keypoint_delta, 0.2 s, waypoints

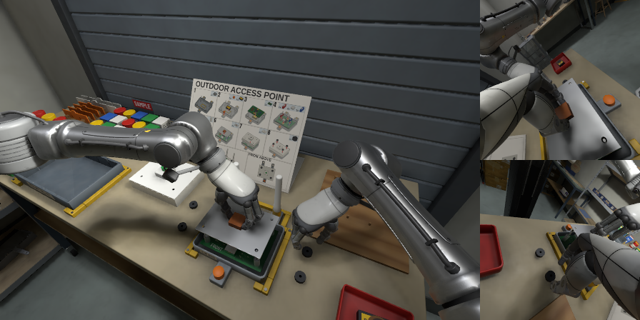R 138 523 303, 0 100 1, -98 0 -19, 23, tips 14 24 134, 16 78 135, 7 47 80, -11 44 71. L -30 468 340, -1 100 -1, -89 -1 46, 29, tips 15 -27 134, 26 -72 135, 7 -72 135, -11 -47 60. Base. Camera 573, -4 64 77, 100 6 0

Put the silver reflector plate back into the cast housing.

R500500500496500499504500500t500501500i500500500m500500500r500499500 L500505500513499492487499506t500479495i498511497m499511496r500500500
